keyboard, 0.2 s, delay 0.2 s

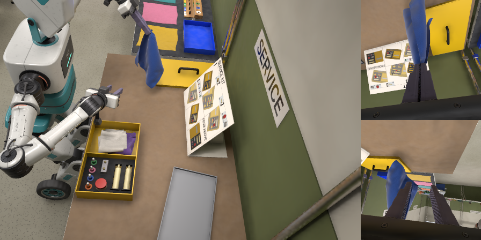R -174 941 922, 21 47 86, -97 0 24, 41. L -52 772 1152, 63 77 -9, 12 2 99, 2. Base. Camera 1131, 10 77 63, 99 -13 0

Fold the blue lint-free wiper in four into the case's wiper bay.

L> w1 e2 x2
